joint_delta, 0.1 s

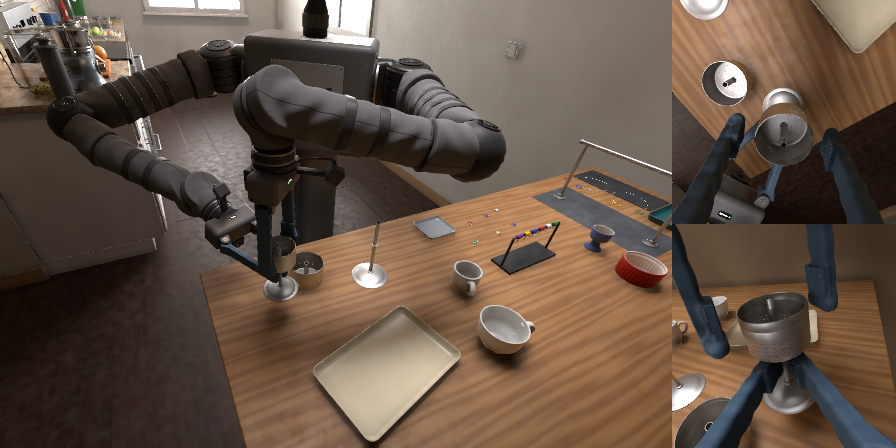R joints 75 44 -105 121 -15 -25 -80, 505 46 108, 48 84 -26, 87 -50 0, 5. L joints 86 22 -75 97 -139 130 -68, 508 49 167, 0 0 -100, 100 -9 0, 86. Camera 946 204 553, -81 -10 -58, -17 98 6

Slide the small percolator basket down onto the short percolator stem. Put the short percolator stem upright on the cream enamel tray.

R501495500498503498500495 L560502505492534537481500
